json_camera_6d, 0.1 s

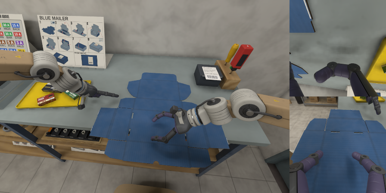R 41 128 507, -79 36 49, 10 -73 68, 65, tips 0 -41 146, 0 40 147. L -239 3 662, 17 26 95, -99 3 17, 63, tips 0 -24 95, 0 -103 128. Base. Head 6 47. Camera 1344, 0 -68 -73
{"right": {"position": [0.041, 0.128, 0.507], "rotation": [-0.600, -0.588, -0.543, 0.096, -0.726, 0.680], "gripper": 0.065, "thumb": [0.000, -0.041, 0.146], "index": [0.000, 0.040, 0.147]}, "left": {"position": [-0.239, 0.003, 0.662], "rotation": [-0.019, 0.964, -0.264, -0.985, 0.027, 0.169], "gripper": 0.063, "thumb": [0.000, -0.024, 0.095], "index": [0.000, -0.103, 0.128]}, "base": [0.000, 0.000, 0.000], "head": [0.105, 0.821]}

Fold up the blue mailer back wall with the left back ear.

{"right": {"position": [0.040, 0.132, 0.511], "rotation": [-0.602, -0.586, -0.543, 0.094, -0.727, 0.680], "gripper": 0.065, "thumb": [0.000, -0.041, 0.146], "index": [0.000, 0.041, 0.147]}, "left": {"position": [-0.239, 0.004, 0.664], "rotation": [-0.019, 0.964, -0.264, -0.985, 0.027, 0.169], "gripper": 0.063, "thumb": [0.000, -0.024, 0.096], "index": [0.000, -0.103, 0.128]}, "base": [0.000, 0.000, 0.000], "head": [0.107, 0.820]}
